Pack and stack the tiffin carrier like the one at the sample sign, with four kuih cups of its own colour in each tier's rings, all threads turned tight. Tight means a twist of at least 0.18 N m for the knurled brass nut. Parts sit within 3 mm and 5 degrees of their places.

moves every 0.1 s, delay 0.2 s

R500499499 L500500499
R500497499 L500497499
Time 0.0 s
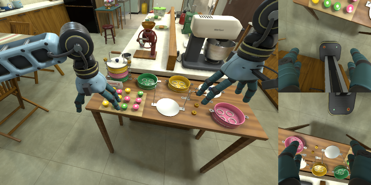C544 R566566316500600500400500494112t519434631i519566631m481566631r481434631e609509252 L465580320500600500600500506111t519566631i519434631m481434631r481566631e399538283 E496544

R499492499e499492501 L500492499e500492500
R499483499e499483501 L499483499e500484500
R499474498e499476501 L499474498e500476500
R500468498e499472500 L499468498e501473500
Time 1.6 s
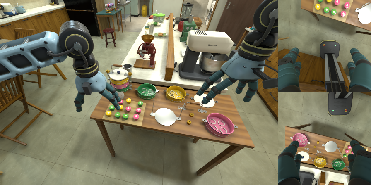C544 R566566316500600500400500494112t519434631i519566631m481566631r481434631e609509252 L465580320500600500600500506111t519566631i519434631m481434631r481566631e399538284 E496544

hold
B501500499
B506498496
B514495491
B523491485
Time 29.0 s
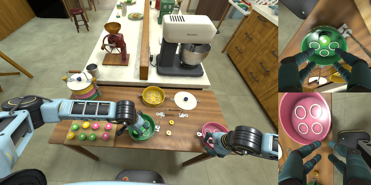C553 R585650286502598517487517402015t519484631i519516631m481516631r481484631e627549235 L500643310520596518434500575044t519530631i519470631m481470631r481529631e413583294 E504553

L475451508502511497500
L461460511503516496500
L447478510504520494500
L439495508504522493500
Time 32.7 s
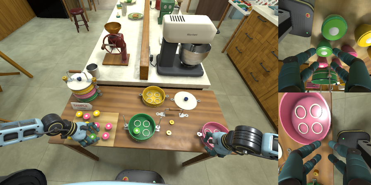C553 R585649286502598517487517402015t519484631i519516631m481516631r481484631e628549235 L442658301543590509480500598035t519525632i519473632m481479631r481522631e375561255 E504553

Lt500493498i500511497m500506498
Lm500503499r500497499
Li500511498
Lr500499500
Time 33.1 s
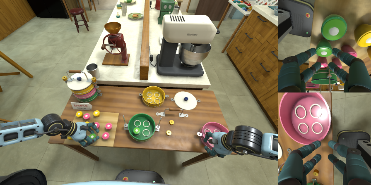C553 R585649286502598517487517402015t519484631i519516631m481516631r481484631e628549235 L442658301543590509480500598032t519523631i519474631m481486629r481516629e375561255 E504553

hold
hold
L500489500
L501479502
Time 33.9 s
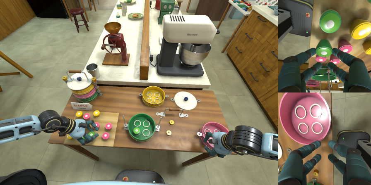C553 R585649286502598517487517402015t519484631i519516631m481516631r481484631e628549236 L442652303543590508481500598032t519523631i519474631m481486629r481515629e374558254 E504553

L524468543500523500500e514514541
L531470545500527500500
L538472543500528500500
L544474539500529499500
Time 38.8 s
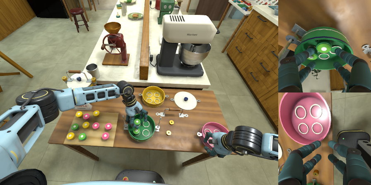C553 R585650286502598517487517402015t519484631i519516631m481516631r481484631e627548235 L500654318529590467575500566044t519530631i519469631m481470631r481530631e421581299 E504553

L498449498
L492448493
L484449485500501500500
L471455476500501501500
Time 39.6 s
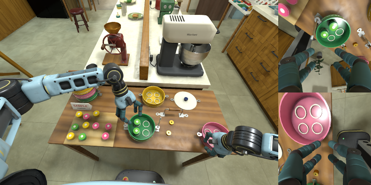C553 R584650286502598517487517402015t519484631i519516631m481516631r481484631e627548235 L491623310528590468576499565044t519530631i519469631m481470631r481530631e407569298 E504553

L434503470501503502500
L433510475500503502500
L433516480500503502500
L433522485500503502500
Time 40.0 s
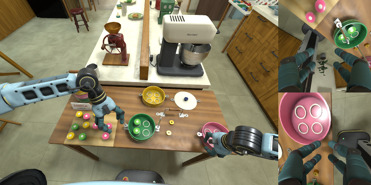C553 R585649286502598517487517402015t519484631i519516631m481516631r481484631e628548235 L470621301526591469577499563044t519530631i519469631m481470631r481530631e390564285 E504553

L434527489501503502500
L436532493501503502500
L439535497501503502500
L446537500
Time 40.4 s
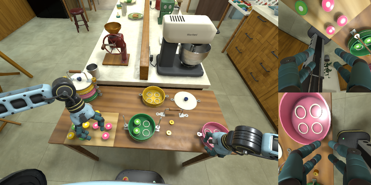C553 R585649286502598517487517402015t519484631i519516631m481516631r481484631e628549235 L449629296524592469579500561044t519530631i519469631m481470631r481530631e379560268 E504553

L454538502
L466537503501501501500
L476534503
L486523502
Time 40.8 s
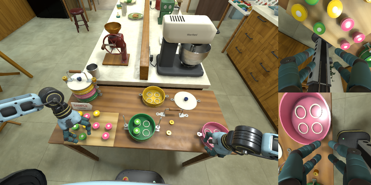C553 R585649286502598517487517402015t519484631i519516631m481516631r481484631e628549235 L432641297523592469580500559044t519530631i519469631m481470631r481530631e376558260 E504553

hold
L498504499
hold
hold
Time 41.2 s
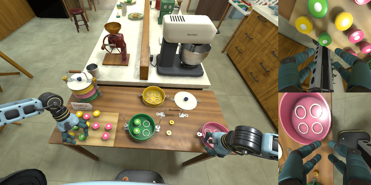C553 R585649286502598517487517402015t519484631i519516631m481516631r481484631e628549235 L427648298522593469581500559044t519530631i519469631m481470631r481530631e376560260 E504553

hold
hold
hold
L501500500
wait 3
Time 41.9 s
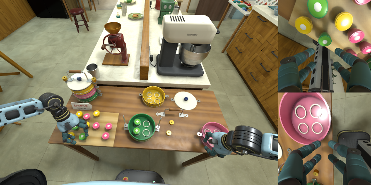C553 R585649286502598517487517402015t519484631i519516631m481516631r481484631e628549235 L427649298522593470581500559044t519530631i519469631m481470631r481530631e376560260 E504553

L500507499
L500515499
L500521499
L500521499
L500519499e503505507
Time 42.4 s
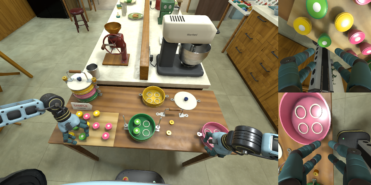C553 R585649286502598517487517402015t519484631i519516631m481516631r481484631e628549235 L427651298522593470581500559044t519530631i519469631m481470631r481530631e376561261 E504553

L500515499e503504507
L500510499e502502505
hold
hold
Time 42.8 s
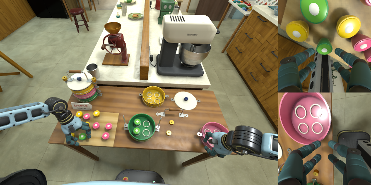C553 R585649286502598517487517402015t519484631i519516631m481516631r481484631e628549235 L427657298522593469581500559044t519530631i519469631m481470631r481530631e378563263 E504553

Lt500494500i500506500m500505500r500495500
Lt500490500i500510500
Lt500495500i500505500m500505500r500495500
Lt500498500m500505500r500495500
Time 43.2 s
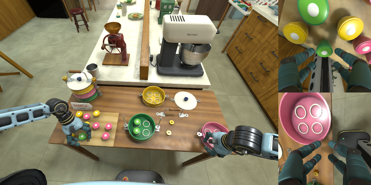C553 R585649286502598517487517402015t519484631i519516631m481516631r481484631e628548235 L427658298522593470581500559042t519529631i519470631m481471631r481529631e378564264 E504553

Lt500501500i500500499m500505500r500495500
Lt500498500i500503500m500501500r500499500
Lt500495498i500508498m500505498r500495498
Lt500493498i500511498m500506498r500494498
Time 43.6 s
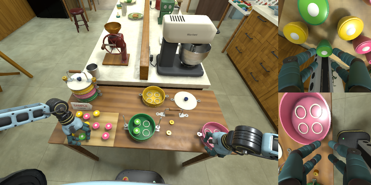C553 R585649286502598517487517402015t519484631i519516631m481516631r481484631e628548235 L427658298522593470581500559035t519525631i519474632m481476631r481524631e378564264 E504553

Lt500493498m500507498r500493498
Lm500504499
hold
Lr500499500
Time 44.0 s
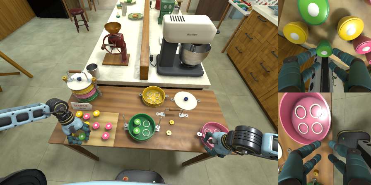C553 R585649286502598517487517402015t519484631i519516631m481516631r481484631e628548235 L427658298522593470581500559032t519524631i519475631m481483629r481517629e378564264 E504553

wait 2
L501488499
L503477499
L510466497500502500500
L518461495500505500500
L529459493500511500500
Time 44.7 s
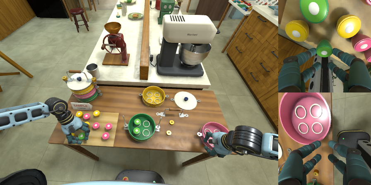C553 R585649286502598517487517402015t519484631i519516631m481516631r481484631e628548235 L428656298522593470581500559032t519524631i519475631m481484629r481515629e377562263 E504553

L539458493500518500500
L548460494500525500500
L554463496500529500500
L558467498499531500500e528513551
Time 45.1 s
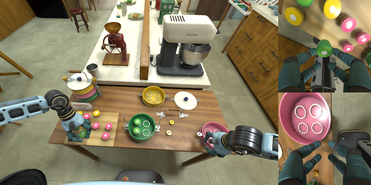C553 R585649286502598517487517402015t519484631i519516631m481516631r481484631e628549236 L436643296519593468586500550032t519524631i519475631m481484629r481515629e377560263 E504553

L560471501499531500500e538512558
L562476504499532500500e548512561
L563480507500532499500e557509560
L564484511500532499500
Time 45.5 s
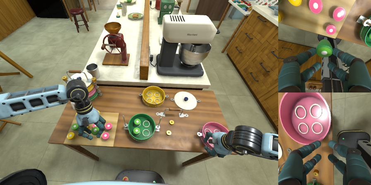C553 R585649286502598517487517402015t519484631i519516631m481516631r481484631e628549235 L454631295507593463598500519032t519524631i519475631m481484629r481515629e385564278 E504553

L564488515500532499500
L564493519500532499500
L563498522501531499500
L561503526501530499500
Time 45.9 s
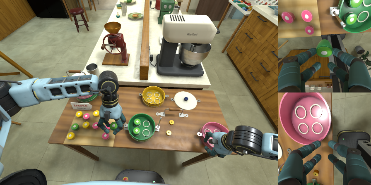C553 R585649286502598517487517402015t519484631i519516631m481516631r481484631e628548235 L474625299493593463598500482032t519524631i519475631m481484629r481515629e405567297 E504553

L557509528501528499500
L551515528501523499500
L544520527501516499500
L533524522501509499500
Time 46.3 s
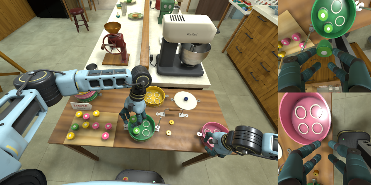C553 R585649286502598517487517402015t519484631i519516631m481516631r481484631e627548235 L494626307480592467586500449032t519524631i519475631m481484629r481515629e431568307 E504553

L522526517
L511520510
L504512505
hold
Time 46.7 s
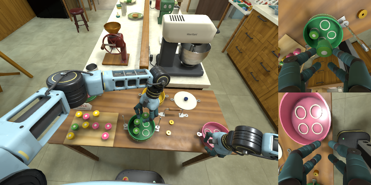C553 R584649286502598517487517402015t519484631i519516631m481516631r481484631e627548235 L507633315476592470578500437032t519524631i519475631m481484629r481515629e449569306 E504553

hold
hold
hold
hold
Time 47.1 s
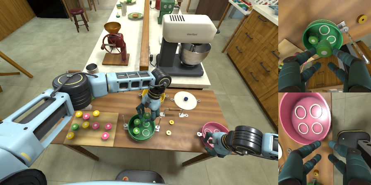C553 R584649286502598517487517402015t519484631i519516631m481516631r481484631e627548235 L508636316476593470578500437032t519524631i519475631m481484629r481515629e451570306 E504553

hold
L498500499
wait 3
L499509498
L499518498
L499527499
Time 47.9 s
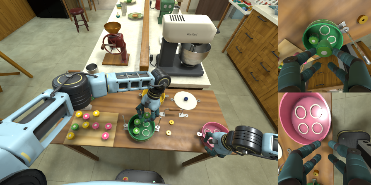C553 R584649286502598517487517402015t519484631i519516631m481516631r481484631e627548235 L508636317477593471578500437032t519524631i519475631m481484629r481515629e451570306 E504553

L499531499
L499533499
L499531499
L499527499
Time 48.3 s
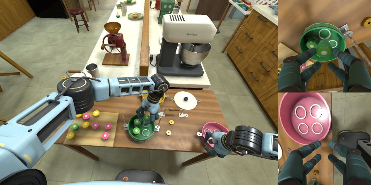C553 R584649286502598517487517402015t519484631i519516631m481516631r481484631e627548235 L508645316476592470578500437032t519524631i519475631m481484629r481515629e452574305 E504553

L498523499
L499519499
L499514499t500496499i500508498
L499509499t500499500i500503499
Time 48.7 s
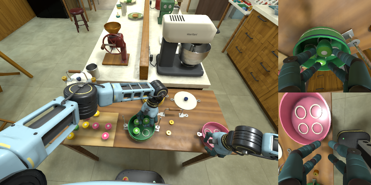C553 R584649286502598517487517402015t519484631i519516631m481516631r481484631e627548235 L508654316476592470578500437032t519524631i519475631m481484629r481515629e455578302 E504553

Lt500501500i500499500m500499500r500501500
Lt500503500i500497500m500497500r500504500
Lt500505500i500495500m500494500r500506500
Lt500507500i500494500m500489501r500511501
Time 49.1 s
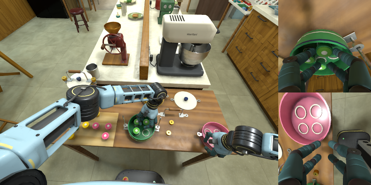C553 R584649286502598517487517402015t519484631i519516631m481516631r481484631e627548235 L508657316477593470578500437035t519525631i519474631m481484629r481515629e456579301 E504553

Lt500503500i500497500m500490502r500511502
Lm500492502
Li500501500r500505501
hold
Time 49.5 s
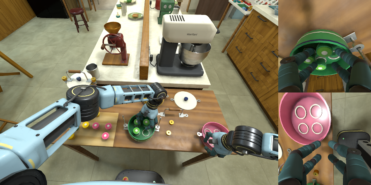C553 R584649286502598517487517402015t519484631i519516631m481516631r481484631e627548235 L508657316477593471578500437045t519531631i519469631m481475630r481524630e456579301 E504553

Lm500498500r500502500
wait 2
L499489499
L499477499
L499465499
L498458499
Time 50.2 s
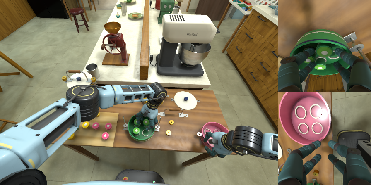C553 R584649286502598517487517402015t519484631i519516631m481516631r481484631e627548235 L508657316477593471578500437044t519530631i519470631m481470631r481530631e456579301 E504553

L498453499
L496451499
L489450498500502500500
L477452498499504501500
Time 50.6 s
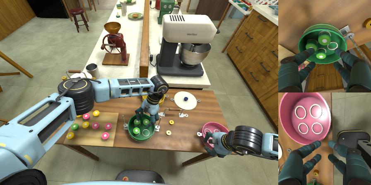C553 R584649286502598517487517402015t519484631i519516631m481516631r481484631e627548235 L508644317477593471578500437044t519530631i519470631m481470631r481530631e452574305 E504553

L461458498499509501500e465475508
L448465497498514502500e457470506
L439474497497518503500e453465503
L434482496497520504500e453470499
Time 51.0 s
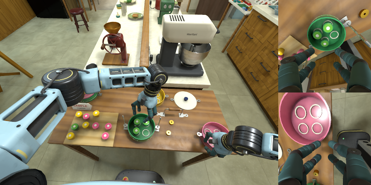C553 R584649286502598517487517402015t519484631i519516631m481516631r481484631e627548235 L504630316476593472576500435044t519530631i519470631m481470631r481530631e443566308 E504553

L431489497497521504500e452479494
L430495497497521504500e449485489
L430500496497517503500
L430504496498513502500
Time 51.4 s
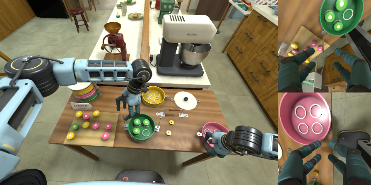C553 R584649286502598517487517402015t519484631i519516631m481516631r481484631e627548235 L482622316468592477559501420044t519530631i519470631m481470631r481530631e427557308 E504553

L430507495
L430510495499504501500
L430514494
L431518494
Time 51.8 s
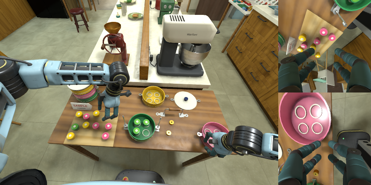C553 R585649286502598517487517402015t519484631i519516631m481516631r481484631e627548235 L459622315462591481545500411044t519530631i519470631m481470631r481530631e410554302 E504553

L433521494
L434524495
L436527495
L439530495
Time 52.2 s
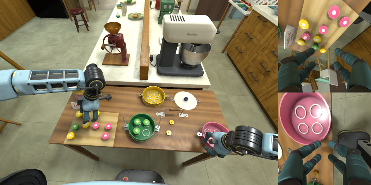C553 R585649286502598517487517402015t519484631i519516631m481516631r481484631e628548235 L437627314462590481544500410044t519530631i519470631m481470631r481530631e394554291 E504553

L446532495
L454533496
L465533497
L475531497
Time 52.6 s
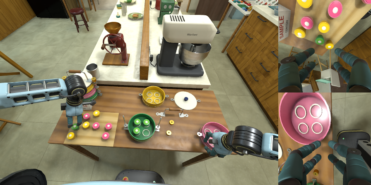C553 R585649286502598517487517402015t519484631i519516631m481516631r481484631e628548236 L418637313462590480544499410044t519530631i519470631m481470631r481530631e385556279 E504553

L485522498
hold
hold
hold
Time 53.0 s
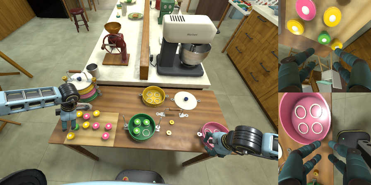C553 R585649286502598517487517402015t519484631i519516631m481516631r481484631e628548235 L408647313461590480544499410044t519530631i519470631m481470631r481530631e383559276 E504553

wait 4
L501499499
hold
hold
hold
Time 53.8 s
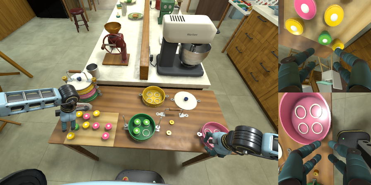C553 R585649286502598517487517402015t519484631i519516631m481516631r481484631e628548235 L407648313461590481544500410044t519530631i519470631m481470631r481530631e383559276 E504553

L501508499
L501516499
L500521499
L500521499
L500519499
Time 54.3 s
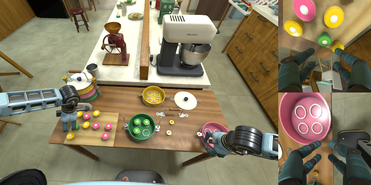C553 R585649286502598517487517402015t519484631i519516631m481516631r481484631e628548236 L408650313461590481544500410044t519530631i519470631m481470631r481530631e384560277 E504553

L500516499
L500510499
hold
hold
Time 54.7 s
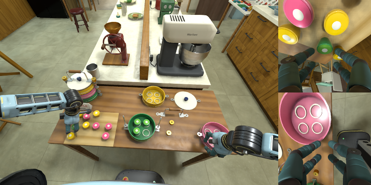C553 R585649286502598517487517402015t519484631i519516631m481516631r481484631e628548235 L408657313461590481544500410044t519530631i519470631m481470631r481530631e386562279 E504553

Lt500494500i500506500m500506500r500495500
Lt500490500m500510500
Lt500495500m500505500
Lt500498500m500505500r500495500
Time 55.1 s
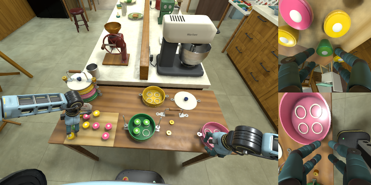C553 R585649286502598517487517402015t519484631i519516631m481516631r481484631e628548235 L408658313461590481544500410042t519529631i519471631m481471631r481529631e386563280 E504553

Lt500501500i500501499m500503500r500495500
Lr500495500
Lt500496499i500506498m500504499r500497499
Lt500493498i500511498m500507498r500494498
